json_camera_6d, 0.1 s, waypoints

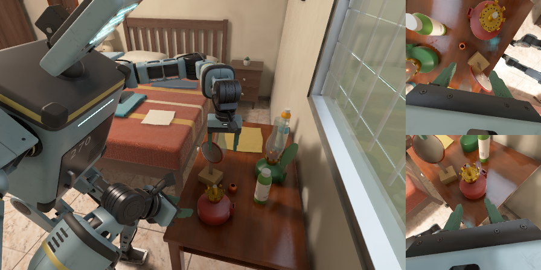R -61 206 651, 53 29 80, 69 41 -60, 50. L 69 43 799, -2 85 53, -100 -4 2, 76. Base. Camera 683, 0 -83 -56
{"right": {"position": [-0.061, 0.206, 0.651], "rotation": [0.498, -0.867, -0.018, 0.685, 0.406, -0.605], "gripper": 0.050}, "left": {"position": [0.069, 0.043, 0.799], "rotation": [-0.040, 0.527, -0.849, -0.999, -0.038, 0.023], "gripper": 0.076}, "base": [0.000, 0.000, 0.000]}

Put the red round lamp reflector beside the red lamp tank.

{"right": {"position": [-0.062, 0.206, 0.651], "rotation": [0.499, -0.867, -0.017, 0.685, 0.406, -0.605], "gripper": 0.050}, "left": {"position": [0.059, 0.024, 0.810], "rotation": [0.387, 0.493, -0.779, -0.922, 0.182, -0.343], "gripper": 0.058}, "base": [-0.001, 0.000, 0.000]}
